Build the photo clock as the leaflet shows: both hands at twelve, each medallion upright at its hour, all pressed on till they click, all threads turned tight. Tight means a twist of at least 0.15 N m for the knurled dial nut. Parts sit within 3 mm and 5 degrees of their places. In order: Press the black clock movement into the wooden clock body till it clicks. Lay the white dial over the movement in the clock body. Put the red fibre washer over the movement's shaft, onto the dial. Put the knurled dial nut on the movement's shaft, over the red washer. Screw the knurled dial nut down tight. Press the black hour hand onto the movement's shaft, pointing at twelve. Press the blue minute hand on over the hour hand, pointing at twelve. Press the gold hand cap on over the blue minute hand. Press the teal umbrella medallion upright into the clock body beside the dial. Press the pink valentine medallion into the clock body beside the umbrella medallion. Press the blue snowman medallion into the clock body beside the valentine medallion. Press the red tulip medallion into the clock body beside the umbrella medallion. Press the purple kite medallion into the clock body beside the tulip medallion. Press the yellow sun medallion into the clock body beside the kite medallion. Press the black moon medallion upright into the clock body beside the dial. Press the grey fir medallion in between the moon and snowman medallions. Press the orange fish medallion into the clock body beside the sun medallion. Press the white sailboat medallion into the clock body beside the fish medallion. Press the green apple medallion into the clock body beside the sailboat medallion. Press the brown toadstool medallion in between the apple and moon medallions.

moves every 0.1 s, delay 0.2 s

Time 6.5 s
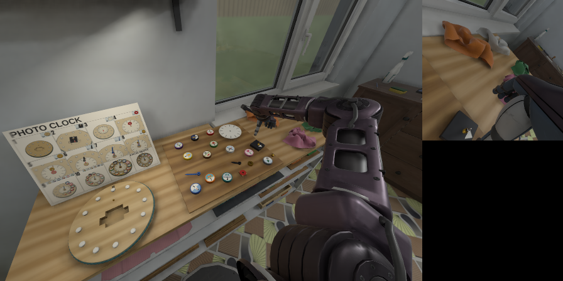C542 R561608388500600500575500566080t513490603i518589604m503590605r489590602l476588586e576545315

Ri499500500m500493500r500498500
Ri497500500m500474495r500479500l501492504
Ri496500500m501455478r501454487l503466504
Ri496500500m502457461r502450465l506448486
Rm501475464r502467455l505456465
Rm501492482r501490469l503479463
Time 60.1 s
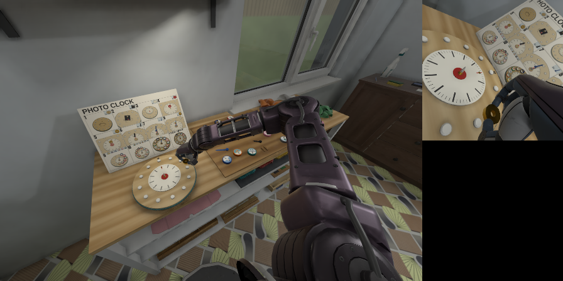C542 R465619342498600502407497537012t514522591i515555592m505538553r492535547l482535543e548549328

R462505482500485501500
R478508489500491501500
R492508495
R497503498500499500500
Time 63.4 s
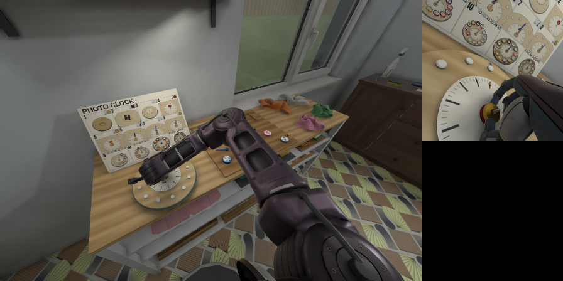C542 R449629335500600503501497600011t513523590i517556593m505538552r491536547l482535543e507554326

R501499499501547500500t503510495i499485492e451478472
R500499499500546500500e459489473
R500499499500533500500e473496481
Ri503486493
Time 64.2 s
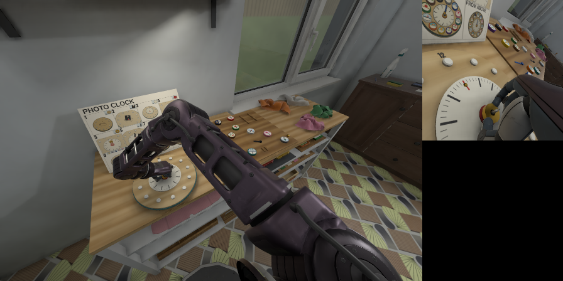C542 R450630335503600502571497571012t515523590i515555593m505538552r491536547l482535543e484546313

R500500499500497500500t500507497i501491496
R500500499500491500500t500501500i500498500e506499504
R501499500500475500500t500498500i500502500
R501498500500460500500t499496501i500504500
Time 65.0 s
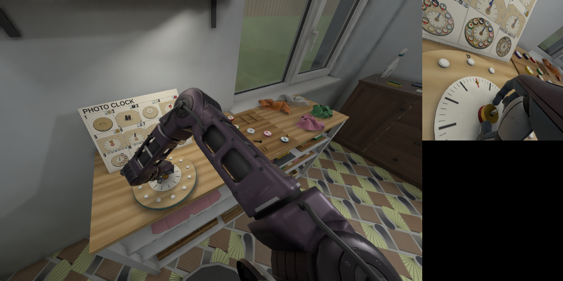C542 R450630335501600503513496599021t515516591i514562592m505537554r491536548l481535543e496542320

R499500499499447500500t500502500m500500505r501498503l501499505e563525522
R499499500500446500500i500499500r501499503e563524517
R500500501501446501500m500500502l500500503e550514509
R500500500500447501500m500500501r500500502e538504504
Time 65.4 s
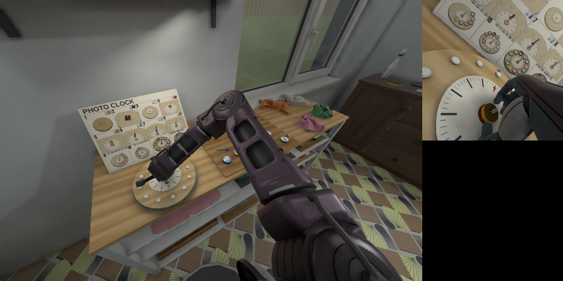C542 R450630335499600502445498584020t514517590i514562591m505537561r492534553l482533548e518550328

R499500499499451500500m500500501e526502502
R498499498499453500500r499500501
R498499500500464502500
R498498502r500500501
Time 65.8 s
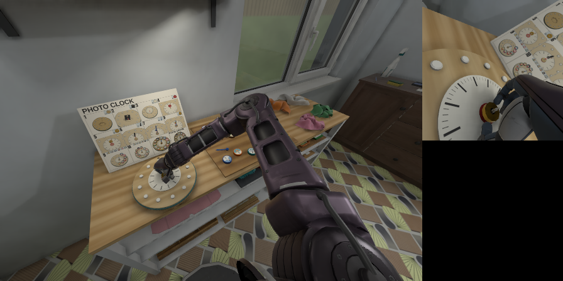C542 R449631335499600501405498530019t514517591i514561592m505537562r492533555l482533550e527549329

R499498501500495501500
hold
hold
R500500499500502500500t500505500i500495500
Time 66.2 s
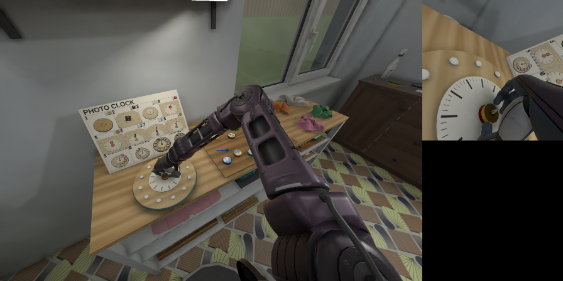C542 R449630335496600501401496514019t514517591i514561592m505537562r492533555l482533550e524544329

R500500499500505500500
R500500498500512500500i501495500
R500499499500520500500t500502500i500499500
R501500499500533500500e514531502
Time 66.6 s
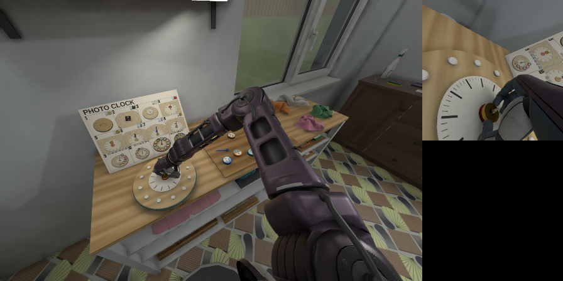C542 R449631335497600501402496521013t514521591i514557592m505537562r492533556l482533550e527548329

R501499500500542500500t500501499i500495498m500500499r500500499
R500499500501548500500t501506497i502490496m500500497r500500498l501500498
R500499499501550500500t501510496i503486494r500500497
R501501498501550500500t501508497i502490496m500500497e468510497
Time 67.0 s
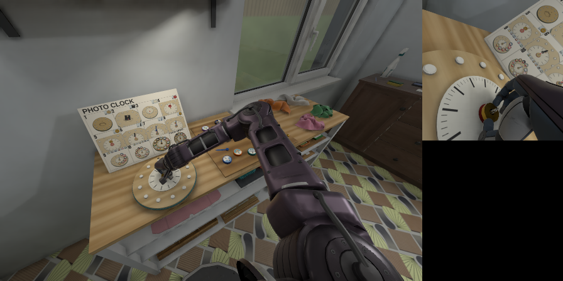C542 R449629336498600502425497566012t514522590i514556591m505537561r492533555l482533550e529557330

R500501497500550500500t501511496i502488495m500500497r500500498l500500498e457494495
R500501497500549499500r500500498e446479491
R500501497500549499500t501512495i501487494m500500497r500500498l500500498
R500501498501549499500r500500498l501501498e439464478
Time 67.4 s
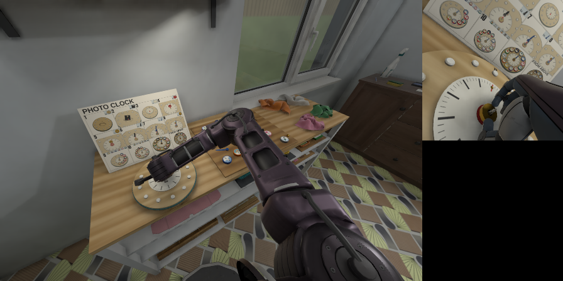C542 R450629335499600503483497598012t514522590i516556592m505537557r492533552l482533547e514557328

R500501498501550499500e440467472
R500500499500550499500m500500498r500500498l500500498e448478471
R500500499500546499500e458490473
R500500499500531500500e474496482
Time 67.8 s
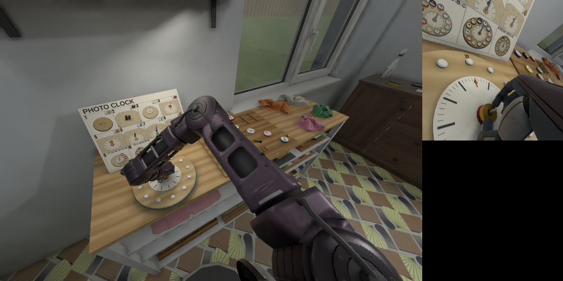C542 R450629335502600503548497588012t515522590i514556591m505537555r492533550l483534545e492546319

Rm500501498r500501499l500501499
hold
hold
R500500500500497500500t500506498i501493498m500500501
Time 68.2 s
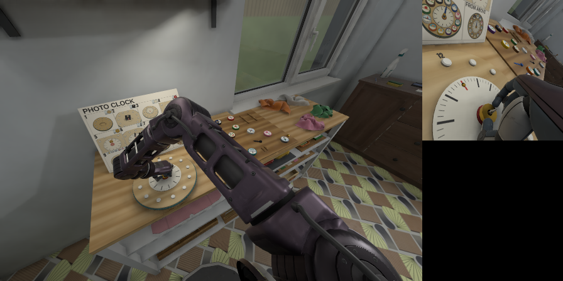C542 R450629335502600502570497572012t515522591i514556592m505538553r492534548l482534544e485545314

R500501500500491500500t500500499i500499500m500499501r500499500l500499500e505500504
R500501501500475500500t500498500i500502500
R500501501500459500500t499495501i499505500
R500501500500449500500t499495501e530491517
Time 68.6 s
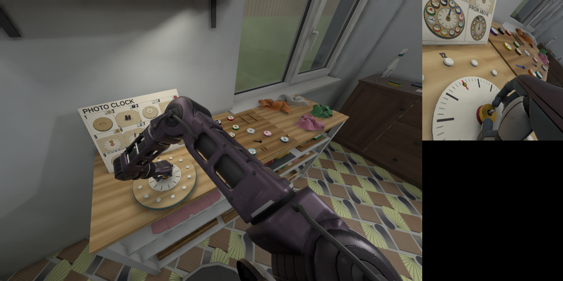C542 R450630335502600503560497580012t515521590i514556592m505537553r492533548l482534544e487544315

R501499499500446500500t499497500e544505525
R500499500500446500500i500502499m500500503r500500503l500500501e551510526
R500499500500447500500i500501500m500500505l500499504e557515524
R499499499500447500500i500501500m500500505r499501505e562523521
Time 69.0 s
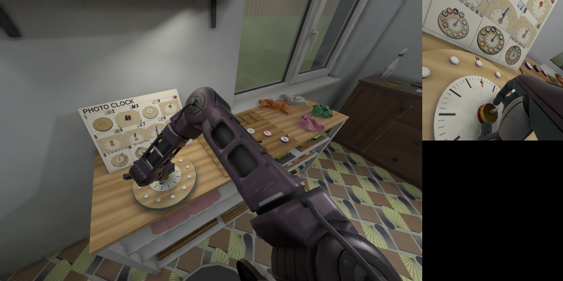C542 R450630335501600503494497600019t514517591i514561592m505537554r492533549l482533544e502543323

R499499499500447501500m500500505e561525516
R499499501500447501500m500500504e551515509
R499500501500448501500m500500503r500500502l501500501e536503504
R499500500500450500500l501500501e521495501
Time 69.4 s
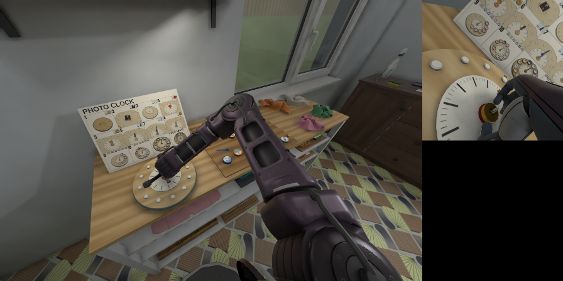C542 R449630335499600502431497572019t514517591i514561592m505537561r491534553l482532548e523550329

R499499498499453500500r500500502l501500501e503482499
R498499499500465501500l500500501
R497496501500482502500l500500501
R499498501
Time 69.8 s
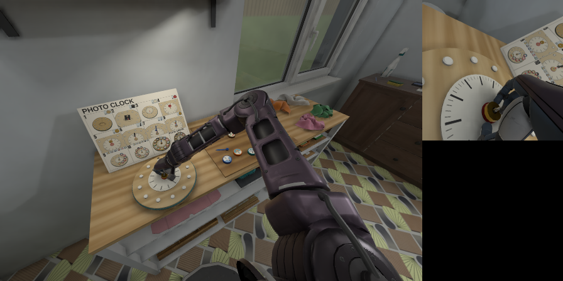C542 R449630335497600501401497517020t514517591i514562592m505537562r491534555l482532549e525545329

Rl500500501
hold
Rt500505500i500495500
R500500498500502500500
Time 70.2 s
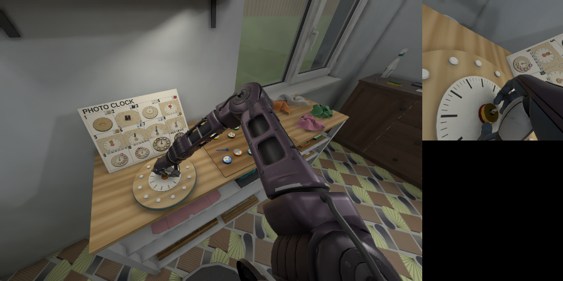C542 R449630335497600500401497515020t514517591i514562592m505537562r491534556l482532550e523543328

R500500498500505500500i501495500
R500500498500512500500t500502500
R500500499500520500500t500502500i500500499
R501500499501532500500t500501500
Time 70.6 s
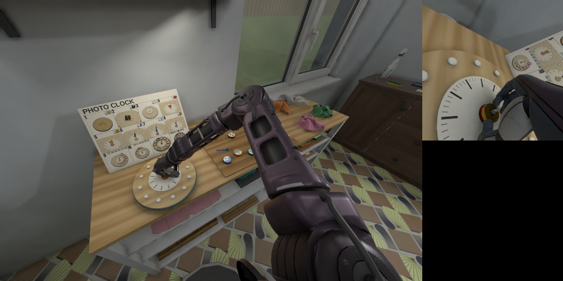C542 R449630335497600500402497522013t514521591i514557592m505537562r491534556l482532550e527547329

R501499500501543500500t500504498i501493497m500500499r500500499l501501499e503531500
R500499500501549501500t501510495i502486494m500500497r500500497l501500498
R500499499501550501500t501513494i503484493e476517498
R500500498501550500500i503485493m500500497l500500498e464505497
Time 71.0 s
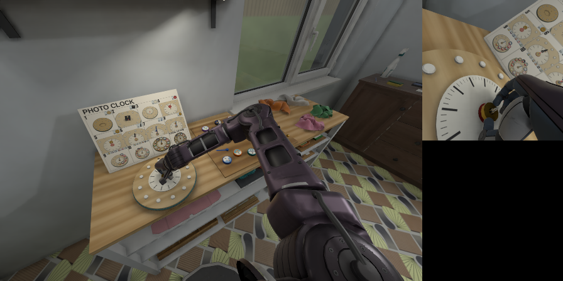C542 R449631336498600502426497567011t514523590i514556591m505537561r491534555l482533549e529560329

R500500497500550499500t501516493i503483492m500500497r500500498l501500498e451490494
R499500498500550499500t501517492i503482491r500500498e444477490
R499501498500550499500i503482490m500500497r500500498l501500498
R500501498501550499500t502518491r500500498l500500498e439465477
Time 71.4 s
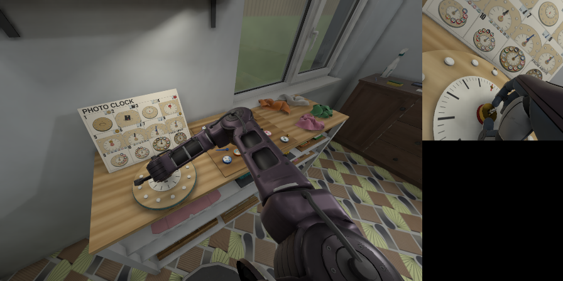C542 R450630335499600503484497599011t514523590i515556592m505537557r492534552l483533547e513557328

R499501498501550499500e441471472
R499501499501551499500m500500498r500500498l500500498e446479469
R499501499500548500500e458489472
R499500500500532500500
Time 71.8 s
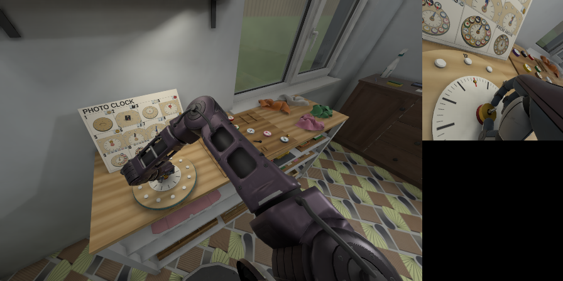C542 R450629335502600503550496587011t514523590i516556592m505537555r492533550l482533545e491546319

Rm500501499r500501498l500501499
hold
hold
R500501501500497500500t501510496i500490495
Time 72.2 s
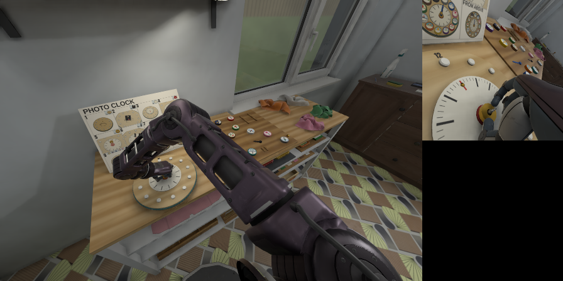C542 R450630335503600502572496570011t514523591i516556592m505538553r492534548l482534543e485546314

R500501501500491500500t500500499i500499500m500499500r500499501l500499500
R500501501500475500500t500498500i501502500
R500500502500459500500t499495500i501505500
R500500501499449500500t499495500e530489517
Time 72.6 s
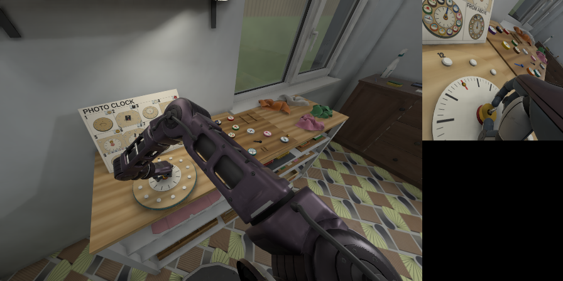C542 R450630335502600503561496579012t514522590i516556592m505537553r492533548l482533543e486544315

R500500500499447500500t499496500i500504500e545504526
R500500500500446500500t500499500i500502500m500500502r500500501l501500501e551510527
R500500500500446500500i498501500m500500505r500500502l500501503e559516526
R499500499500446500500m500500506r500501504l500500504e562524522
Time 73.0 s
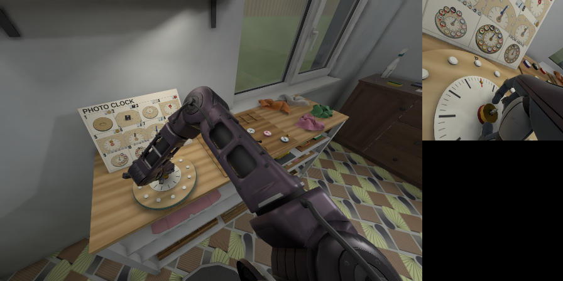C542 R450630335500600503496497600019t514517590i516561592m505537553r492533549l482533543e501543323

R499499500500446501500m500500505r500500503e563524517
R500499501500446501500i499500500m500500504l500500503e554517510
R500500500500447500500m500500503r500500502e538505504
R500500499500450500500r500500502e523498502
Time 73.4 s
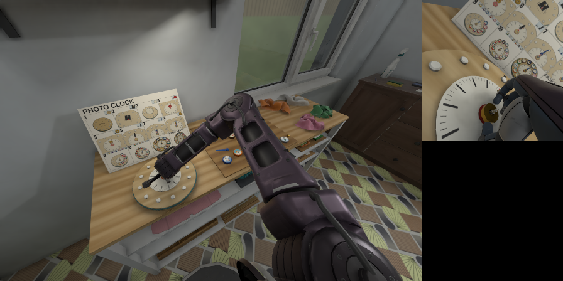C542 R449630335498600502431497572019t514517590i514561592m505536560r492533552l482533547e523551329

R499500498499453500500l500500501
R498498500499465501500m500500501r500500502l500500501e488474497
R498498502500482502500
Rl501500501
